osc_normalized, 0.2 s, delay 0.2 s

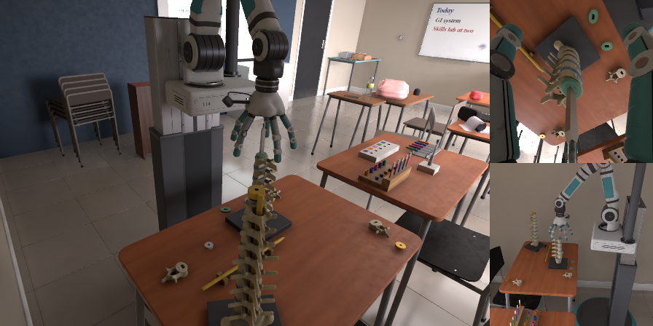R 413 -13 269, 0 0 -100, -11 99 0, 158, tips 0 -89 147, 86 -28 146, 52 72 147, -53 73 147, -85 -28 147. Base. Camera 980 -492 574, -72 54 -44, 58 81 5

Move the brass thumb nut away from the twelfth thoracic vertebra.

[0.055, 0.076, -0.004, -0.001, 0.000, -0.073, -0.75, 0.000, 0.038, -0.001, -0.039, 0.013, 0.002, -0.026, -0.034, -0.001, 0.026, -0.036, 0.000, 0.040, 0.010, 0.001, 0.000, 0.000, 0.000]
